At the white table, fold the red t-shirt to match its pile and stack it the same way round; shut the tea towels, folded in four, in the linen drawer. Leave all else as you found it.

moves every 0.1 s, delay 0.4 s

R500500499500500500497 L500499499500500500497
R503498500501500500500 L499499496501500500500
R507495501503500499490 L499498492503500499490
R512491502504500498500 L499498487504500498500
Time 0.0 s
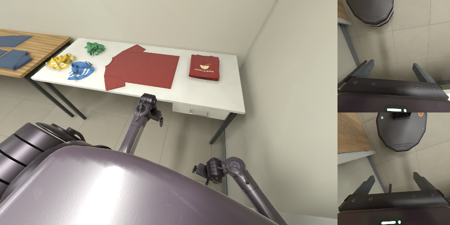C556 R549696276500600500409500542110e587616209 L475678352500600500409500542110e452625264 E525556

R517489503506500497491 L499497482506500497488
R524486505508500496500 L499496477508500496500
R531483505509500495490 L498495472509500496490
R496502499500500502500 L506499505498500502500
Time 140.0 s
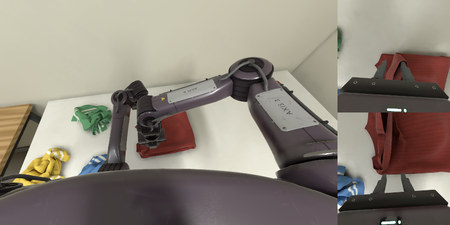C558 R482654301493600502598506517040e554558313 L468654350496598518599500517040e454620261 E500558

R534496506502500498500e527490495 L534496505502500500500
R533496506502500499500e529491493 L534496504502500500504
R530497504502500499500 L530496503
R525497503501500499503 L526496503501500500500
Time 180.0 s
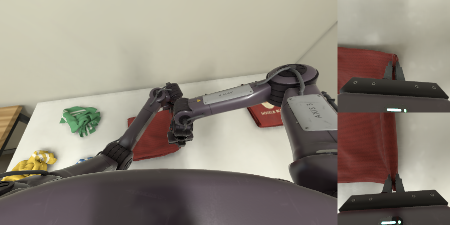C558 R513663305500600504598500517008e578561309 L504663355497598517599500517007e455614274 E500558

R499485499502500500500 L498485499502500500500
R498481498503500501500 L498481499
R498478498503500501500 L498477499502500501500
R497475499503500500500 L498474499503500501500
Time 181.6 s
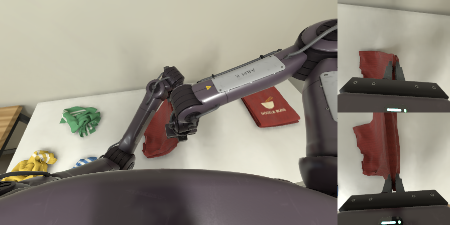C558 R511635305497599517598500517008e577537310 L502635355496596527599499517007e457615272 E500558

R499494499e501495500 L500494498e499494502
R500487499e501488500 L500487499e499486502
R500480498e502482500 L499479499e500480503
R500475498e502478499 L499474499e502478503
R499475498e502478499 L499475499e502478503
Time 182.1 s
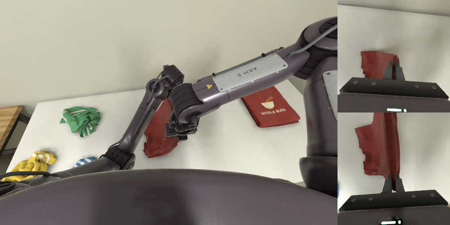C558 R510634305497599517598500517008e577536309 L502634355496596527599499517007e457615272 E500558

R499477499e501479499 L499477499e501478503
R499479499e501480500 L500479499e500478502
R499478499e501480500 L500479499e500478502
R500479498e501481500 L499480499e500478502
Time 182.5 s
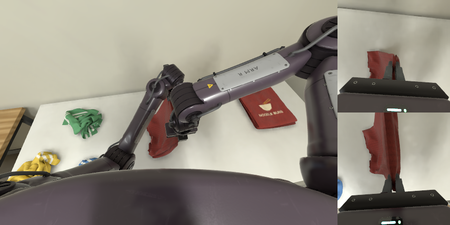C558 R510633305497598517598500517008e577536309 L502633355496596527599499517007e457615272 E500558

R500479498e501480500 L499479499e500478502
R500479498e501480500 L500479498e500478502
R499480499e501480500 L500479498e500478502
R499484499e500482500 L499483499e499479501
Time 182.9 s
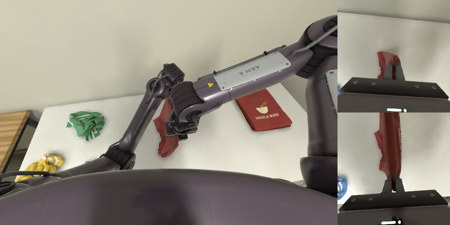C558 R510632305497599517598500517008e577535309 L502632355496596527599499517007e457614272 E500558

R499490499e500488501 L499490499e498485501
L499497499e499494502
Le500499502
hold
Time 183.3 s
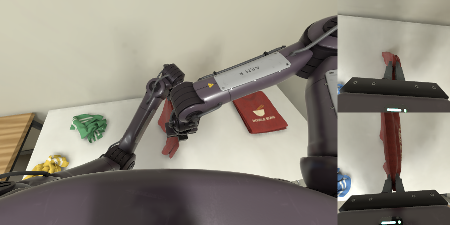C558 R510633305497598517598500517008e577536309 L502632355496596527599499517007e457615272 E500558

hold
hold
hold
hold
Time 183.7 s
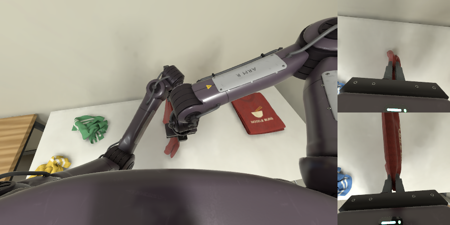C558 R510634305498599517598499517008e577537309 L502634355496596527599499517007e456615272 E500558

hold
hold
hold
R500499498
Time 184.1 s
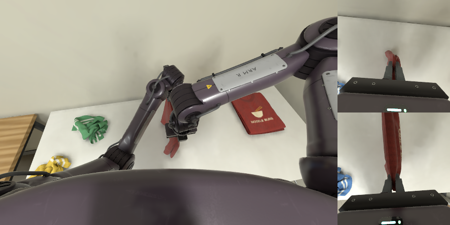C558 R510634305497599517598500517008e576536309 L502634355496596527599499517007e456615271 E500558

hold
hold
hold
hold
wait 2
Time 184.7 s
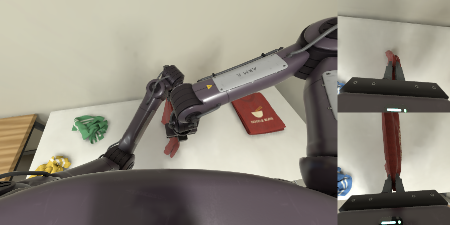C558 R510634305497598517598500517008e577536309 L502634355496596527599499517007e456615271 E500558

R501497501502499500500 L499497501502499500500
R504495505503497500500 L498495503503497500500
R507492508504495500500 L497493505504495500500
R509490511505494500500 L498492507505494499500
R512488515507492499500 L497489510506493498500
R513487518508490499500 L496488512507491498500
R514486519507489498500 L496487513507490498500
R514486520506489497500 L495486513506490497500
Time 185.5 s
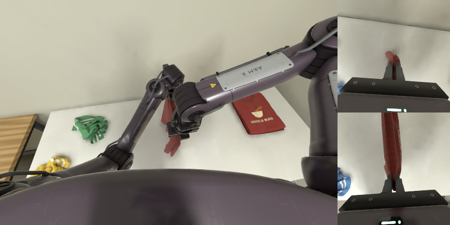C558 R512632308497598521598499522008e579535308 L501632356495595530598499521007e455614273 E500558

R513486520506489497500 L495486513505489496500
R513486521506490497500 L495486513505489496500
R513486521505490497500 L496486512505490496500
R513486521505490497500 L496486512505490495500
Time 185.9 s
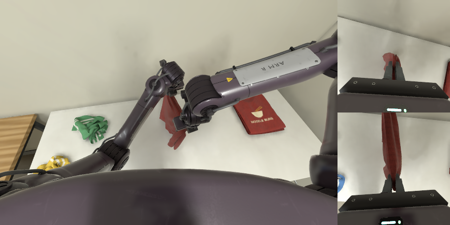C558 R518627316495595530594494535008e588531304 L500628362493592538594493533007e451613277 E500558

R512487521506490496500e515493488 L495487512505489495500
R512487521506489496500 L495487511505489495500
R511487521505490496500 L496487511506490495500
R511487522505490496500 L497488511506490495500
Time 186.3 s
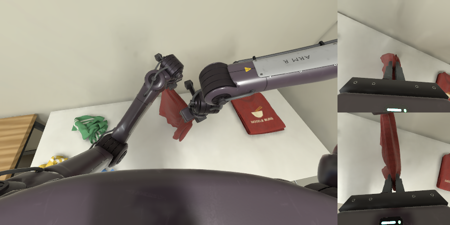C558 R524622326494593537586487548008e596529298 L498622368492590544587485547007e449610281 E500558

R511488522506490495500 L496489510505490495500
R511489523506490495500 L496490510505490495500
R511491524506490495500 L497491510506490495500
R511493525506490495500 L498493510506490494500
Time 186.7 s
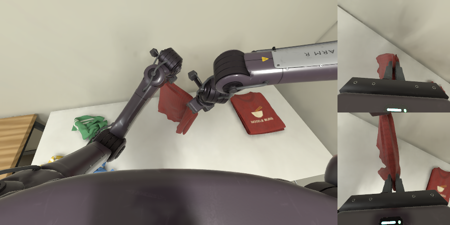C558 R530616336493590543577478560008e602527293 L497616374491587549577475559007e448607285 E500558

R510494524506490495500 L498495509505491494500
R510496525506490495500e503501497 L498495509505491494500
R509498525506490494500 L498497509506490494500
R508498526507490494500 L498498508506490494500
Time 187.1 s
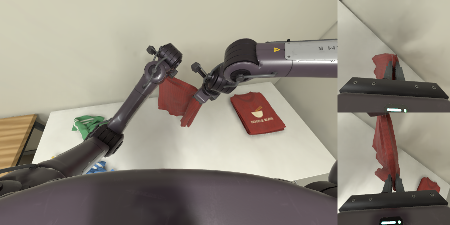C558 R535612347492587549566468568008e606527289 L496612379490583554565464567007e446605288 E500558

R508498526507490494500 L499498508506491494500
R509499526506490494500 L499499508505491494500
R509499526506491494500 L500499508505491493500
R508499526507491494500 L501499508506491493500
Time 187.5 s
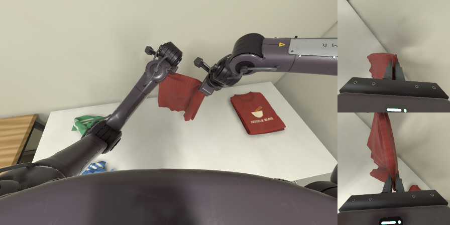C558 R540611359491583555552457574008e608527288 L496611383489580559551453572007e444603290 E500558

R506499526507491493500 L501499507506492493500
R506499526506491493500e492499508 L501499507506492493500
R505498527506491493500e493502508 L501498507505491493500
R505498527507491493500e496512508 L502498507505491492500
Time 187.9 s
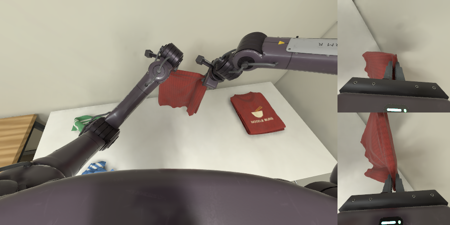C558 R544611371489579561537446576008e609529287 L496610387488576564536444574007e443601292 E500558

R505499526507492493500 L503499507506492492500
R505499527507492493500 L504499507506492493500
R504498527506492492500 L503498507506492492500
R503499526506492492500 L504498506506493492500
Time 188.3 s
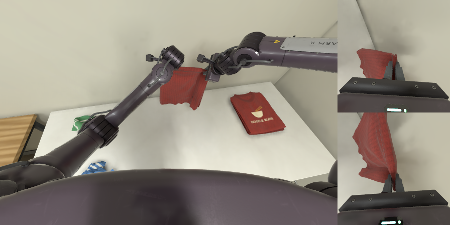C558 R547610383489574566520436574008e607530290 L497611391487572568520435573007e442599293 E500558

R502498523506493493500 L502499505505493493500
R502498518505494494500 L502499504504494494500
R502498513504496496500 L502499502503496496500
R501498508503497497500 L502498501503498497500
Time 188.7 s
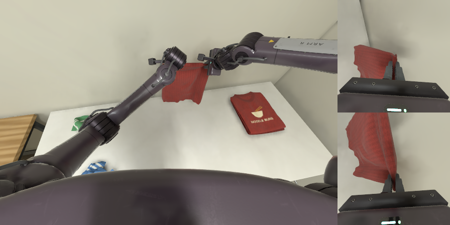C558 R550611396488569571504428570008e604532293 L499610395487568573503427568007e443597295 E500558

R500498503
L499499498500499499500
L498499498
hold
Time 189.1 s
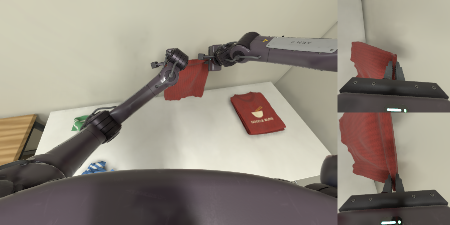C558 R551610405487565575492424564008e601534295 L501610397486564575491424564007e445596295 E500558

hold
R499499499501499499500
hold
R499499498500500499500
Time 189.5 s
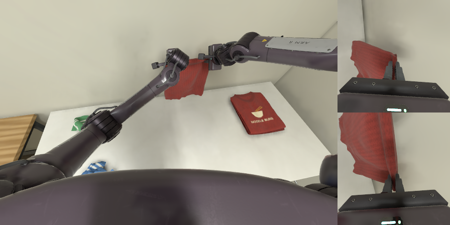C558 R551610406487564576490423563008e601534296 L501610398486564576489423563007e445596296 E500558

L498498498
hold
L498499498
hold
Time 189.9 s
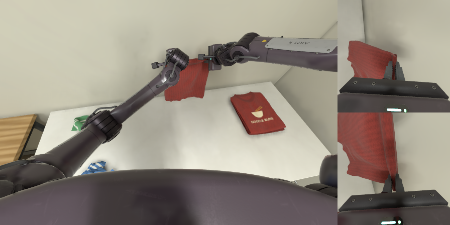C558 R551610406487564576490423563008e601534296 L501610398486564576489423563007e445596296 E500558

hold
hold
hold
hold
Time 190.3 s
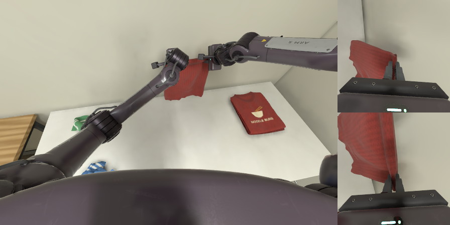C558 R551610406487564576490423563008e600534296 L501610398486564576490423563007e445596296 E500558

B500498500
B501495500
B501489500
B502483500
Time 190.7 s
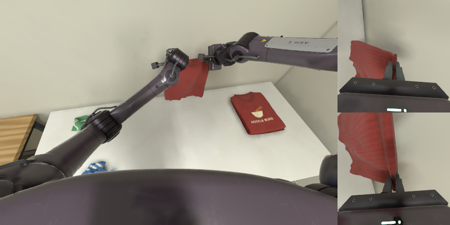C558 R551610406487564576490423563008e600534296 L501610398486564576490423563007e445596296 E500558

B502477500
B503472500
B504466500
B504462500
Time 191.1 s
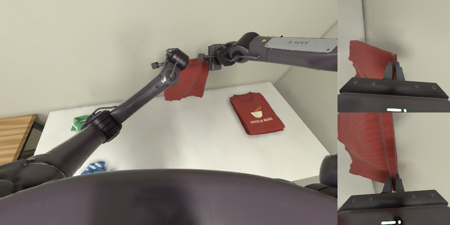C558 R552610406487564576489423563008e602534296 L502610398487564576489423563007e446596296 E500558

B504458500
B505454500
B506451500
B506448500
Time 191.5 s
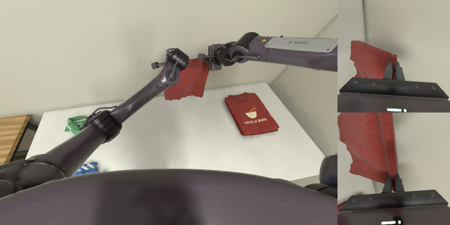C558 R552610406487564576489423563008e601534296 L502610398487564576489423563007e446596296 E500558

B506445500
B506443500
B506442500
B506441500
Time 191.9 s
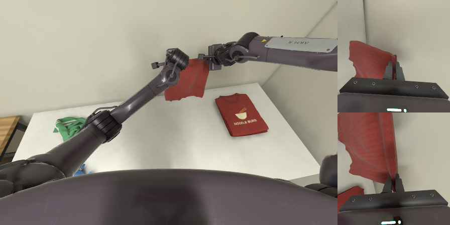C558 R552610406487564576490423563008e601534296 L501610398486564576489423563007e446596296 E500558

B506440500
B506441500
B506442500
B506444500
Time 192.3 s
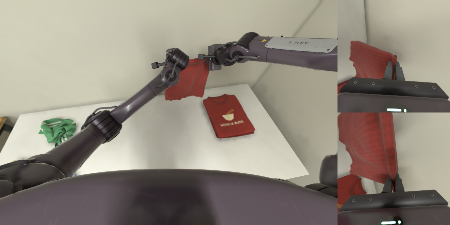C558 R551610406487564576490423563008e600534296 L501610398486564576490423563007e445596296 E500558

B506445500
B506448500
B506451500
B505455500
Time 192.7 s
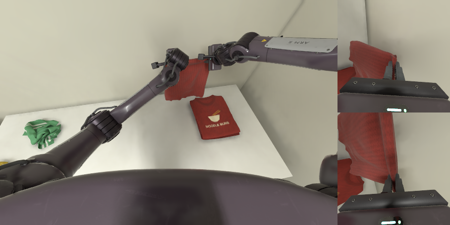C558 R551610406487564576490423563008e600534296 L501610398486564576490423563007e445596296 E500558

B504459500
B504463500
B503468500
B503473500
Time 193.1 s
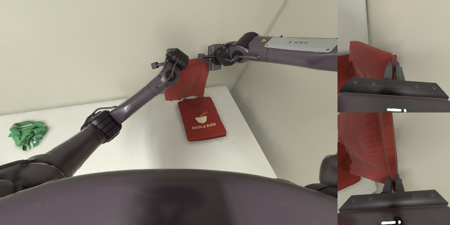C558 R551610406487564576490423563008e600534296 L501610398486564576490423563007e444596296 E500558

B502478500
B502484500
B501490500
B501495500
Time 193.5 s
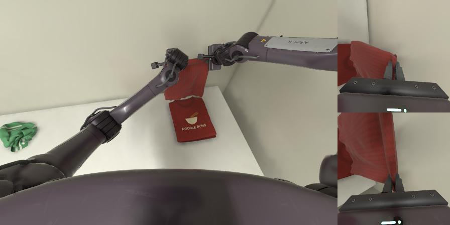C558 R551610406487564576490423563008e599534296 L501610398486564576490423563007e444596295 E500558

hold
hold
hold
hold
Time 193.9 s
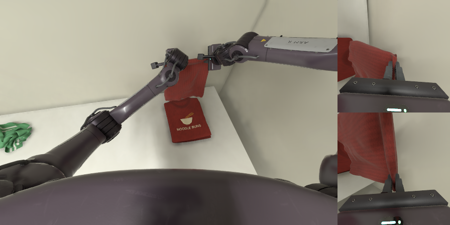C558 R551610406487564576490423563008e599534296 L500610398486564576490423563007e444596295 E500558

hold
R500499498 E496498
E478488
L497499498 E455476
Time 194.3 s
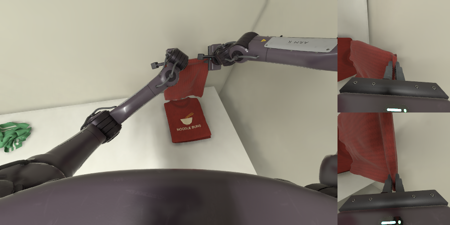C558 R551610406487564576489423563008e601534296 L501610398486564576489423563007e445596296 E500558

E440468
E447472
hold
hold
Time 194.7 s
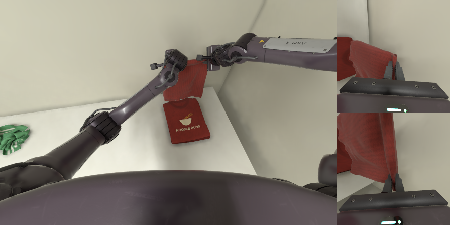C557 R547611407485564575488423563008e599534298 L497611397484564575488423563007e443596294 E499557

hold
hold
hold
hold
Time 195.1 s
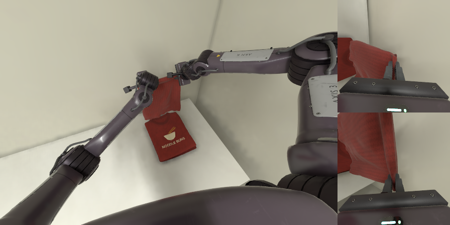C551 R508613411469564570474423559008e582536317 L461613391468564570474423559007e432598278 E486550

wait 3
R498499502501500500500 L498499501501500500500
R496499506502500500500 L496500505
R493500509502500500500 L493500510502500500500
R492501513503499501500 L492500513503500501500
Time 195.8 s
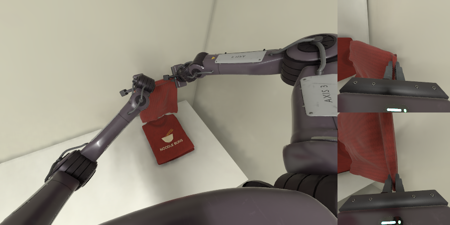C550 R505613411468564570473423558008e581536318 L459613390467564569473423558007e431598277 E485550

R490501517504499501500 L490501517504499501500
R490501520504500501500 L489501520504499501500
R488501521504500501500 L488501521505500501500
R488502521505500502500 L488502520505500501500
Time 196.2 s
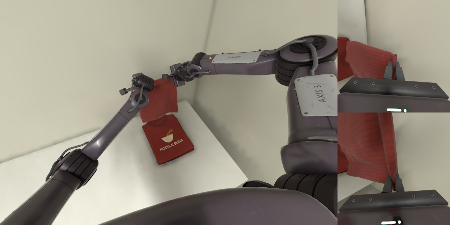C550 R503613415467563571474422557008e578537319 L457613394467563571474422557007e432598278 E485550

R488503520505500502500 L488503519505500502500
R489505518505499501500 L490505518505500502500
R491511515504499501500 L491512515
R494517511 L493517510
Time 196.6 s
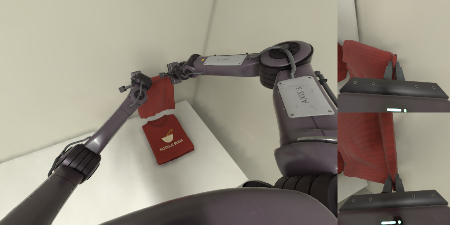C550 R498614425466558574476419553008e571541322 L452615403465558574475418552007e434595280 E485550

R497518506 L495517505501500500500
R498515501 L498515501
R499511499 L498512498
R499507498 L498507497
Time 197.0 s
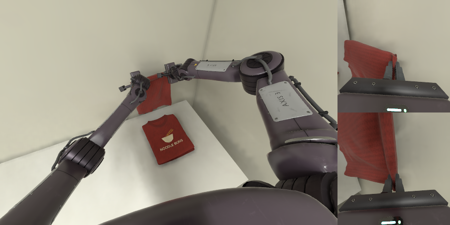C550 R494619433464553577477415548008e563548324 L448619412464554576477416549007e438591283 E485550

R499503497 L499503497
hold
hold
R500498498
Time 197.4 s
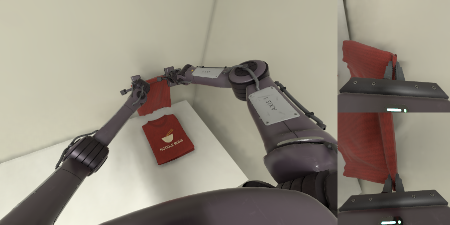C550 R493626435464553577477415548008e558554324 L447626413464553577477415548007e441590284 E485550

hold
hold
R499498497 L498497497
R499497496 L497497496
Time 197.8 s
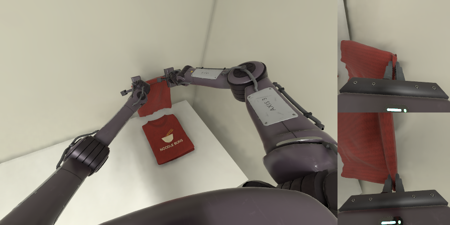C550 R493627435464553577477415548008e557555324 L448627414464553577477415548007e442590284 E485550

hold
hold
hold
R501500495 L501499495
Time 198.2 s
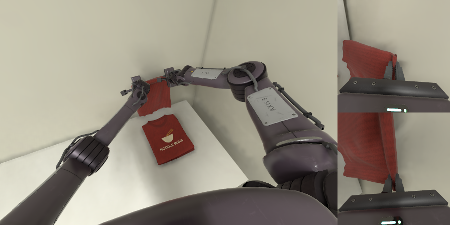C550 R493627435464553577477415548008e557555324 L447627414464553577477415548007e442590284 E485550

R502501492 L502500492
R504502489500500500500 L503502488500500500500
R505503486499500499500 L504503485499500499500
R507504482499500499500 L505505482
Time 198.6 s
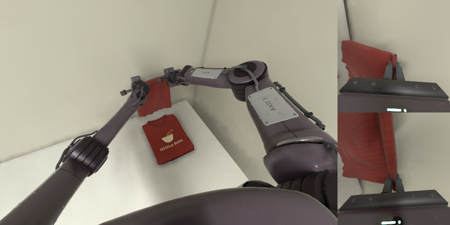C550 R493626434464553577477415548008e558554324 L447627413464553577477415548007e441590284 E485550

R508505480499500499500 L507506480499500499500
R508507480499500499500 L507507479499500499500
R508507481499500499500 L507507480499500499500
R508508481498500499500 L506508481498500499500
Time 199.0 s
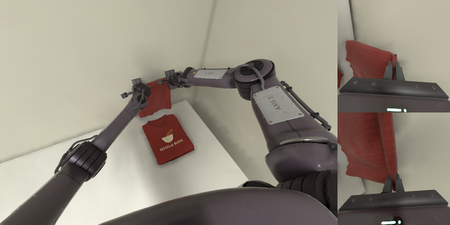C550 R495628430464554576477416549008e561553324 L449628409465555576477416549007e439594282 E485550

R507508481498500498500 L507508481498500499500
R507509481498500498500 L507509480498499499500
R508509481498500499500 L507509481498499499500
R508510481498500499500 L507510482498500498500
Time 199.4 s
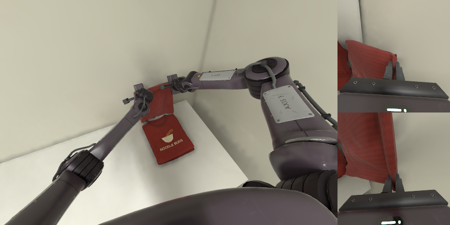C550 R499632422465557575476417551008e568551323 L453632401465557575476418551007e436599277 E485550

R508510482498499498500 L507510482498500498500
R507510482498499498500 L506510481498500499500
R507510482498500499500 L506510482498500499500
R506512482498500499500 L507512482497500499500
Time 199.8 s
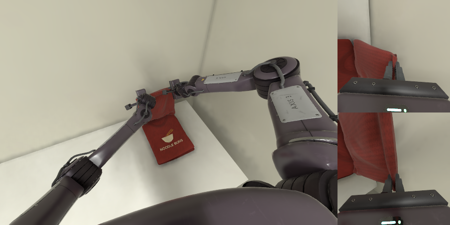C550 R502636414466560573475420554008e573550322 L457637393466560572475420555007e434603274 E485550

R507512482498500498500 L506512483498499499500
R507513483497500498500 L506512483498499498500
R506513484 L506513483498500498500
R506513484498500499500 L505514484498500499500
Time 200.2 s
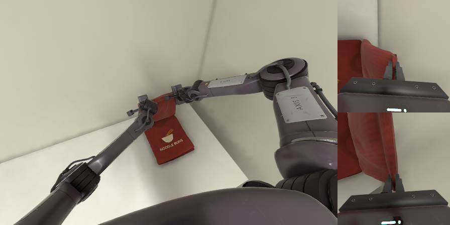C550 R506642407467563570474422557008e577551321 L460642386468563570474423558007e432606270 E485550

R506514484497500498500 L506514484498500499500
R506514485 L506514485498500499500
R506514485498499498500 L505514485497500499500
R505512486498499499500 L505512486
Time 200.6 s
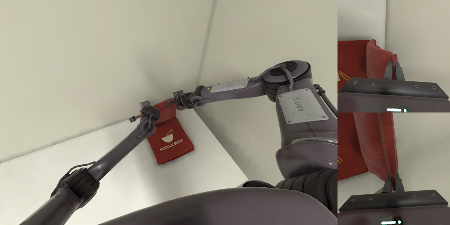C550 R509648400468566568472425560008e580552320 L463648379469566568472425560007e432609267 E485550

R504509489498500499500 L504509488499500499500
R503507491e501509499 L503507491499499498500
R502505493499500499500e503509498 L501505493
hold
